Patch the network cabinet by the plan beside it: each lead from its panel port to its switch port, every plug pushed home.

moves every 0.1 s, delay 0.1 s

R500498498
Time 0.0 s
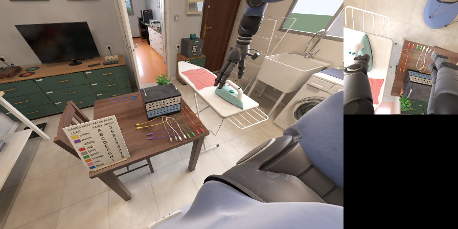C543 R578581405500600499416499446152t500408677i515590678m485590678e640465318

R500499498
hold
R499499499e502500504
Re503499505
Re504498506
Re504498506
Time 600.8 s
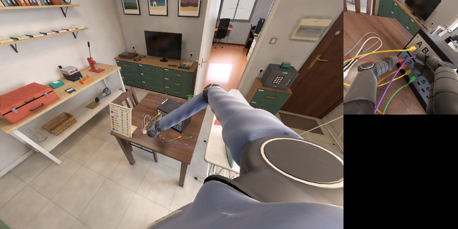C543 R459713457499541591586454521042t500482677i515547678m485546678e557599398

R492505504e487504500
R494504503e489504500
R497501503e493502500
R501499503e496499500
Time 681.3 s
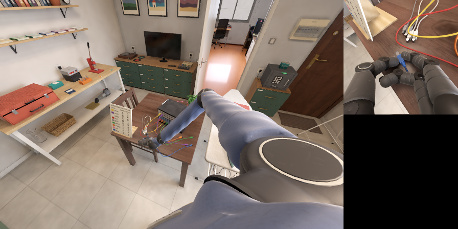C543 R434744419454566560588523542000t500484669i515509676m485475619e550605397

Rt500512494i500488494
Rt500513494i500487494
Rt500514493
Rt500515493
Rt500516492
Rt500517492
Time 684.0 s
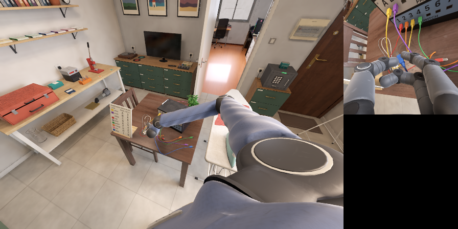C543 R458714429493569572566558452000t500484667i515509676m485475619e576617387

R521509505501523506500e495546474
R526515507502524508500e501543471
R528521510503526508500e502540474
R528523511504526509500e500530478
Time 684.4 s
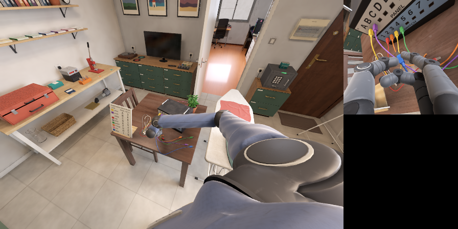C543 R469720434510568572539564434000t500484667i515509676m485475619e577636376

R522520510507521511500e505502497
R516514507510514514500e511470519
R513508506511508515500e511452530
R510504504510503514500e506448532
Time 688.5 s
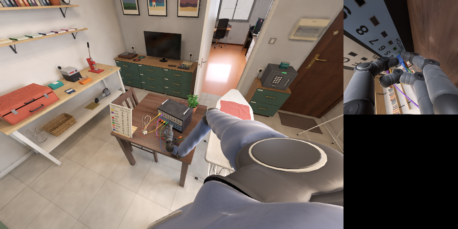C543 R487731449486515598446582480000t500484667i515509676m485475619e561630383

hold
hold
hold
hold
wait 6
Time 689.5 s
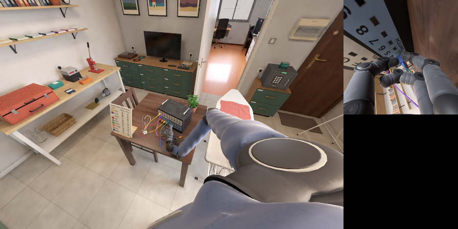C543 R487731449486515598446582480000t500484667i515508676m485475619e561630383

hold
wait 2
Re510507494
Re518512489
Re521515486
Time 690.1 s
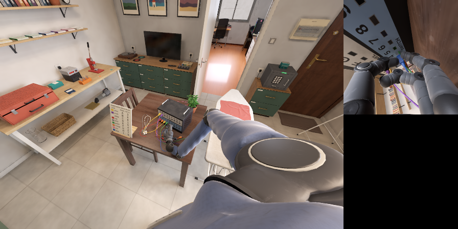C543 R487731449487515598446582480000t500484667i515509676m485475619e564633380

Re520514486
Re524518482
Re523518481
Re518515484
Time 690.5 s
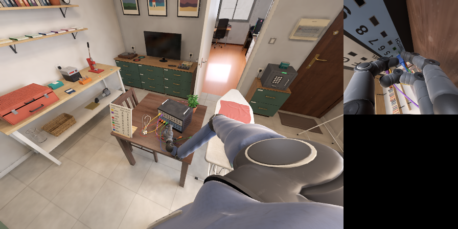C543 R486731449487515598446582480000t500484667i515509676m485475619e572639374

R501499498e517515483
Re516515483
Re515514482
Re514515482
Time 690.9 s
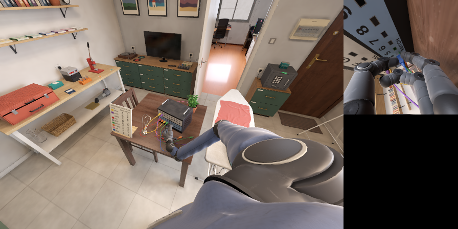C543 R486731449487515598446582480000t500484667i515509676m485475619e579645367

Re513515482
Re512515481
Re511515480
Re510515480
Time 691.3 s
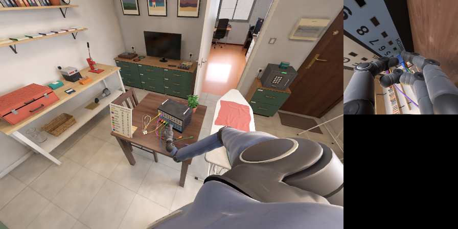C543 R486731449487515598446582480000t500484667i515509676m485475619e584651360

Re510515480
R501499499e507512483
Re504507491
hold
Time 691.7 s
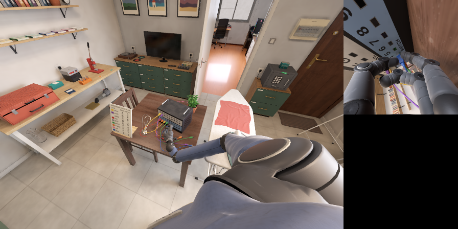C543 R486731449486514598446582480000t500484667i515509676m485475619e587656353

hold
hold
R501497501502499501500
R502497504503497501500
R502498506504497501500
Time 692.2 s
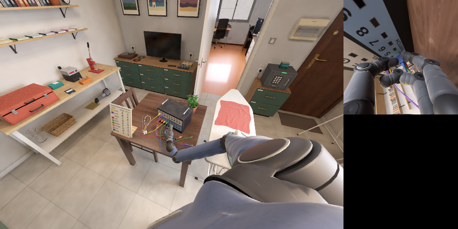C543 R487730450485513598446582481000t500484667i515509676m485475619e587655353

R502498505503497501500
R501497502502498501500
R502498502
R501499501501500500500
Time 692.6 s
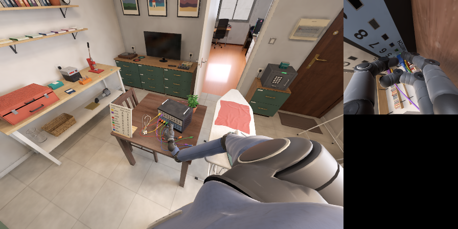C543 R487730452482509598445582482000t500484667i515509676m485475619e587655354

hold
hold
hold
R503502502500500499500
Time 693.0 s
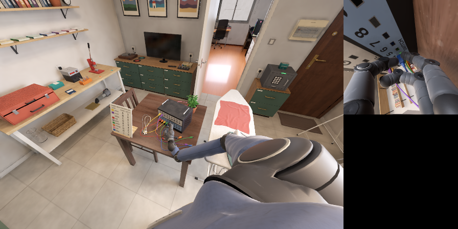C543 R487730454481508598445582483000t500484667i515509676m485475619e587656355

R504502503
R505502504500500498500
R506502505
R505502504
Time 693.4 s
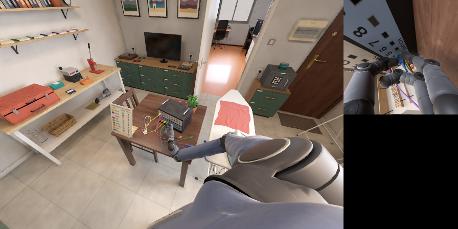C543 R487730455481508598446582483000t500484667i515509676m485475619e587655356

R505501504
hold
R506500502
R506500501
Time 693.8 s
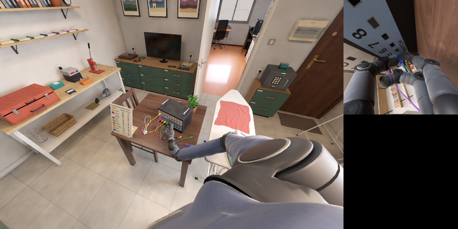C543 R488730456481508598446582482000t500484667i515509676m485475619e588655356

R506501500
R504500500
R504501501
R503501502
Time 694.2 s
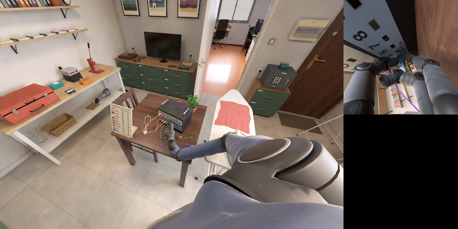C543 R488730455481508598446582482000t500484667i515509676m485475619e588655356

hold
R504500502499500498500
R505499502498500496500
R504497500499501499500
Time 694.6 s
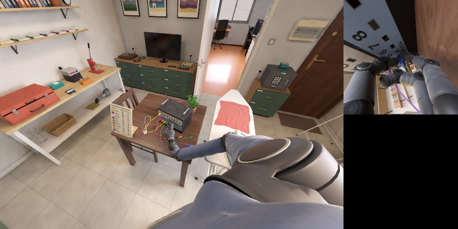C543 R489731455481510598448583481000t500484667i515509676m485475619e589654356

R502496499502501502500
R500497499503500504500
R499498500503500503500
R500502500501500500500t500502502
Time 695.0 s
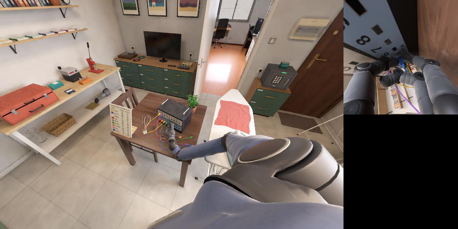C543 R489730456481508598445582483000t500486666i515510676m485475619e587655355

R499501501500500500500t500505501
R500500501t500508499
Rt500506498
Rt500500501
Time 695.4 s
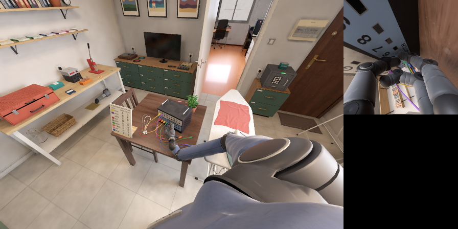C543 R489729456481507598445582483000t500490667i515501672m485475619e587655356

Rt500498501
Rt500497501
R496497495
R490491487
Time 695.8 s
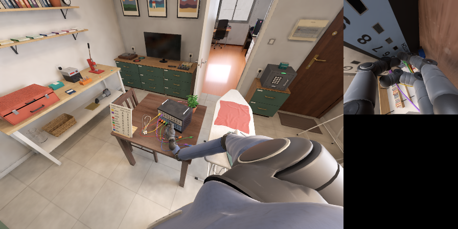C543 R489729456482507598445582484000t500487668i515500672m485475619e587655356

R487480483
R491467485
R494457488
R495454491e515489502
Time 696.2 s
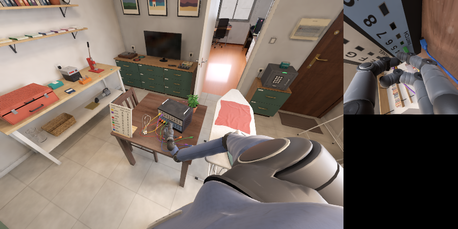C543 R485720448482508598445582483000t500487668i515499671m485475619e592652354

R497467496e513495497
R498486498e506500496
Re501502498
hold
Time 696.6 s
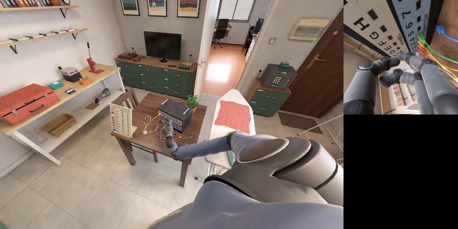C543 R484709448482508598445582483000t500487668i515499671m485475619e595651354

hold
hold
Rt500487501i500516506
hold
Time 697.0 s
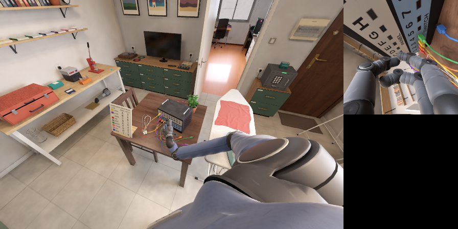C543 R484709448482508598445582483000t500486668i515499672m485475619e595651354

Rt500486501i500516506
hold
hold
hold
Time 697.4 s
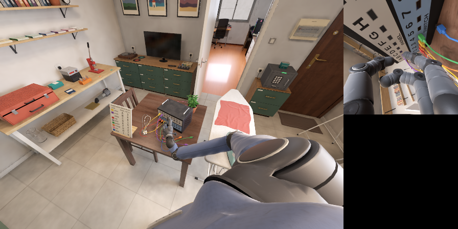C543 R484709448482508598445582483002t500471670i515516678m485475619e595651354

hold
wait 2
R494483489500499500500e506502494
R490468480498498500500e514502488
R495461476493495502500e534487492
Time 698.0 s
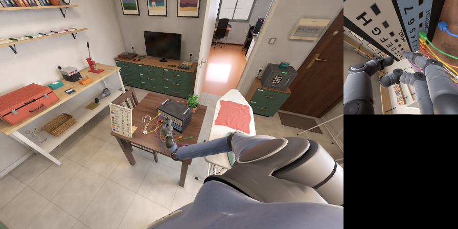C543 R482703444480509598445582481002t500471670i515516678m485475619e598652351

R503461478488490503500
R508468482485488503500
R512478488484487503500
R513486491484487503500
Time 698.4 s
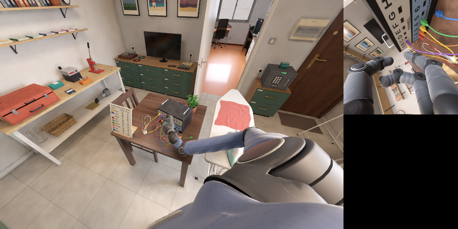C543 R484691437466527590446573458002t500470670i515517678m485475619e618634355

R514489492483488503500
R515490492481488503500
R516493491480488502500
R519496491478489502500
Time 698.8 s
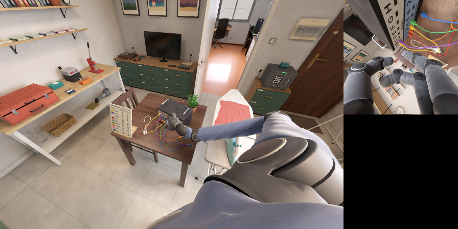C543 R489688433452545575452558434003t500470670i515517678m485475619e636608358

R520499491476490501500
R523502490474490500500
R525506488471491499500
R528508487470494498500
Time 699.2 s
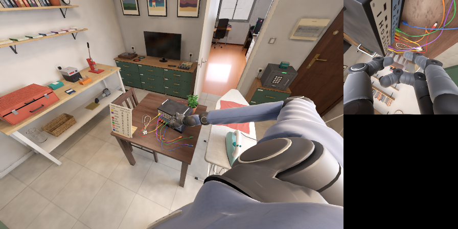C543 R497690428443566548461530413003t500470670i515517678m485475619e644588358

R530509486470496496500
R531510485471498493500
R531511484471501490500
R530512484473503487500
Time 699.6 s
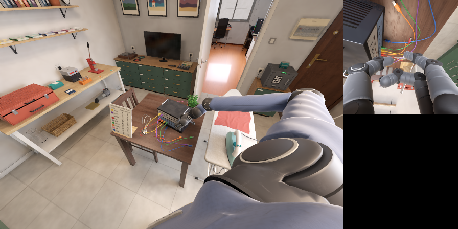C543 R510696421448584517464496407003t500470670i515517678m485475619e644582360

R529513484475503484500
R528516484477504482500e473515522
R527522484479504480500
R525529484482504478500
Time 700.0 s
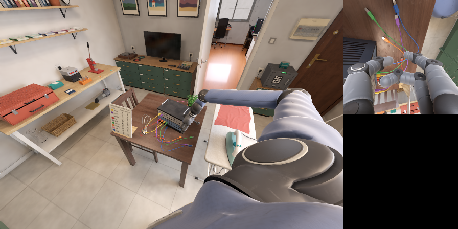C543 R522703414469595490456477414003t500470670i515517678m485475619e635587367

R523535484485503477500
R519540487489502481500e460522523
R516544489492501486500e466518518
R512541492496501491500e476517510
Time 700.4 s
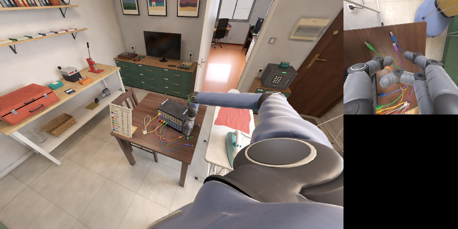C543 R532721409492596474447474419003t500470670i515517678m485475619e621597375

R506534495499500496500
R503521497
R501508498
hold
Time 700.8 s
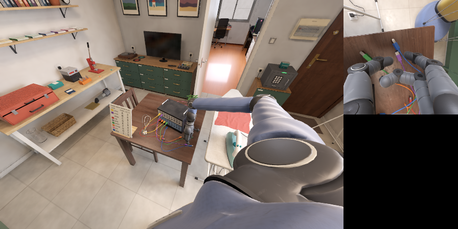C543 R534731407495596473446475420003t500470670i515517678m485475619e618601375

hold
hold
R499499500
R497499500 B500500498
R495498500500499500500 B500500496
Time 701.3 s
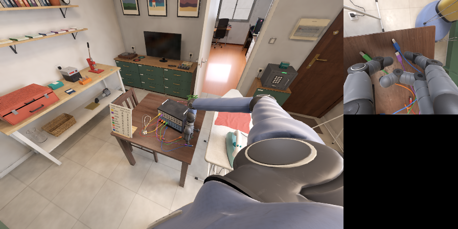C543 R533731408496596473446475420003t500470670i515517678m485475619e618601375

R493498501 B500501494
R490498502500498500500 B499502492
R488498502500498500500 B499502490
R486498503500498500500 B499503488
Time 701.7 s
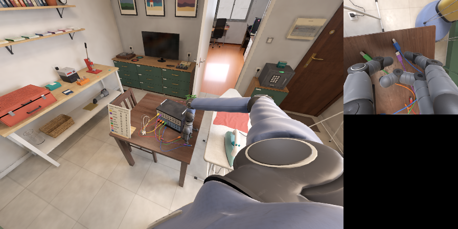C543 R530731408496596473448475419003t500470670i515517678m485475619e614603376

R484499504500497500500 B499503487
R480499503500497500500 B499503485
R479498504501497500500 B499504483
R477498504501496500500 B499504481
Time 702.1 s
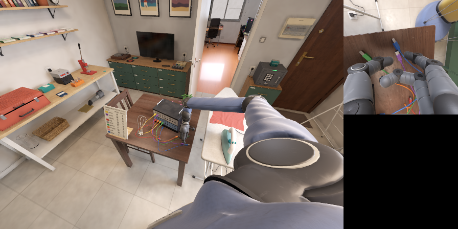C543 R523731411497596473451475417003t500470670i515517678m485475619e608605379

R475498504500496500500 B498504480
R474499504500496499500 B498505479
R473498504500495499500 B498505478
R471498504501495500500 B499505477
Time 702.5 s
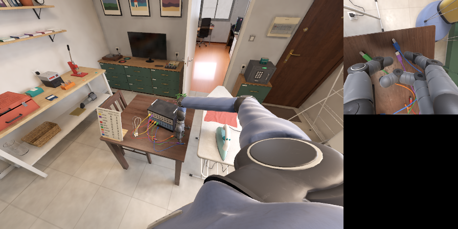C543 R513731413499596473456475414003t500470670i515517678m485475619e598608383

R471499504501495500500 B499505476
R470498503500495500500 B498506476
R469498503500495500500 B498506475
R469498502500495500500 B498505475
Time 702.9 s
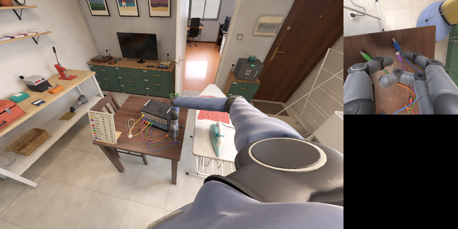C544 R500731415501596473462475411003t500470670i515517678m485475619e586611386

R469498501501495500500 B498505476
R470498501501495500500 B498506476
R471499500500495500500 B499506476
R471498500500496500500 B499505476
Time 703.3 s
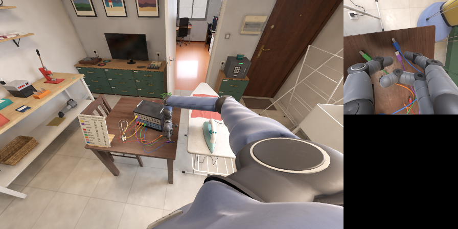C543 R488731416503596473469475408003t500470670i515517678m485475619e574613389

R471498499501496500500 B498505477
R473498499501496500500 B498505478
R475498498500496500500 B499504480
R476498498500496500500 B499504481
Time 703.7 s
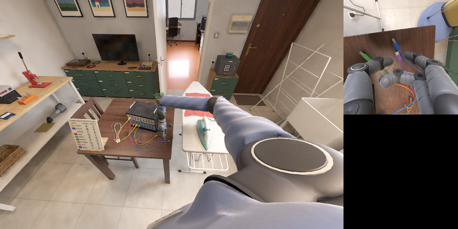C543 R476731416504596473475475406003t500470670i515517678m485475619e562614391

R478499498500496500500e474498504 B498504482
R480499498501497499500e476497504 B499504484
R482497497501497500500e478498503 B499503486
R484498498500497500500 B499503487
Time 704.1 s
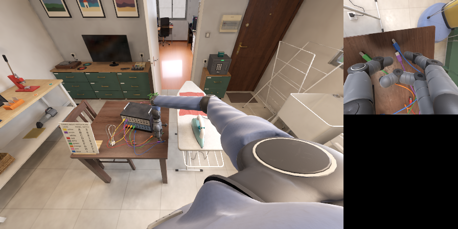C543 R467731416506596474480475405003t500470670i515517678m485475619e553613392

R487498498500498500500 B499502489
R489499497 B499502491
R492498498501499500500 B500502493
R495499498 B500501496
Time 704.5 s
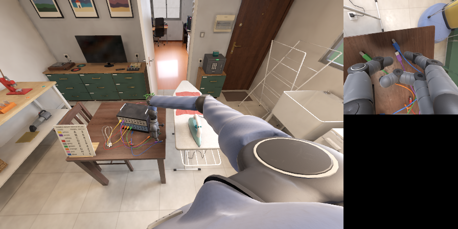C543 R462731415507596474482475405003t500470670i515517678m485475619e548613393

R496498499500499500500 B500500498
hold
R500498499
hold
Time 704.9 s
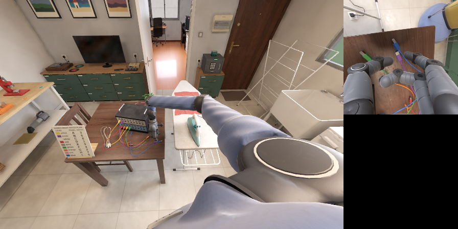C543 R461731415507596474483475405003t500470670i515517678m485475619e546613393

hold
hold
R505500500
R510502501e504495502
R513503501e505493503
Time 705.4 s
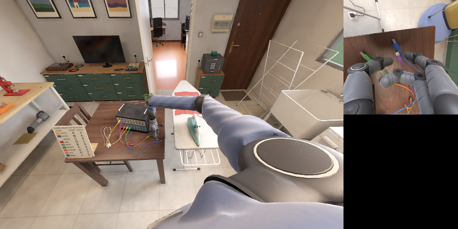C543 R463732416507596474483475405003t500470670i515517678m485475619e548612393

R511502500e504493503
R507501500e501494503
R503499499e499494503
Re496497502
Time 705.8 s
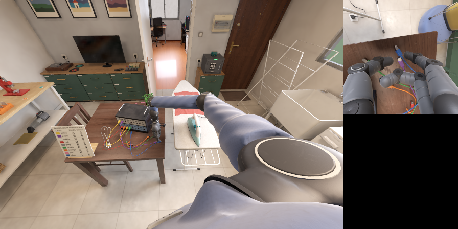C543 R466733416507596474483475405003t500470670i515517678m485475619e550609395

R500499499
hold
hold
hold
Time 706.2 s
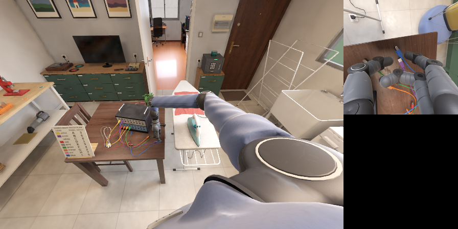C543 R467733416507596474483475405003t500470670i515517678m485475619e550608395

Rt500510499
hold
Rt500508499
hold
hold
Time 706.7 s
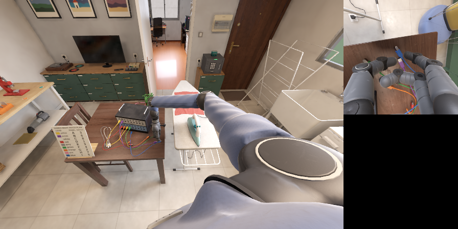C543 R467733416507596474483475405000t500480669i515517678m485475619e550608395

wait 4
R501508496500497500500e494499500
R502518493501494500500e490497501
R502519494501495500500e489498501
R501512497e492498501
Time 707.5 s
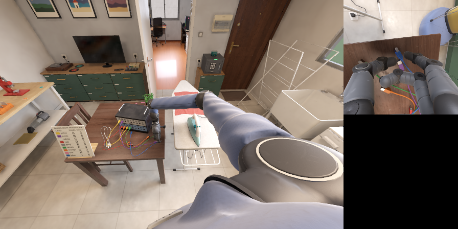C543 R467739415508596475489476404000t500480668i515517678m485475619e547608395

R501505499e493497502
R501501499e495496502
R500499499
hold
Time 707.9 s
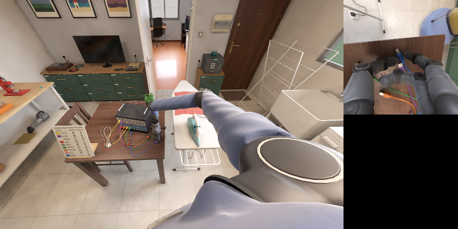C543 R468741415508596475489476404000t500480668i515517678m485475619e546606396

hold
R500499499
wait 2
R499501498e494500500
R499503497499499500500e491498500
hold
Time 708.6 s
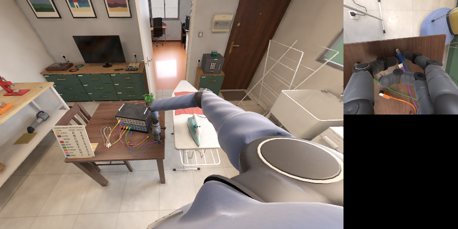C543 R467742415508596474489475404000t500480668i515517678m485475619e545605396

R499499499
hold
hold
R500499499e496499500
R499500499e496497500
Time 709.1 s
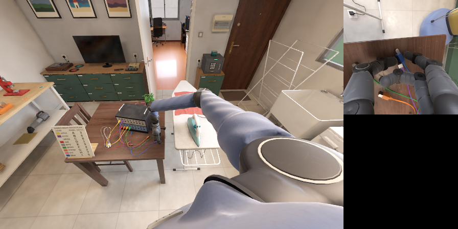C543 R467743415508596474490475404000t500480668i515517678m485475619e545605396

R499500499e495498500
Rt500501498e496501499
Rt500501497
Rt500501497
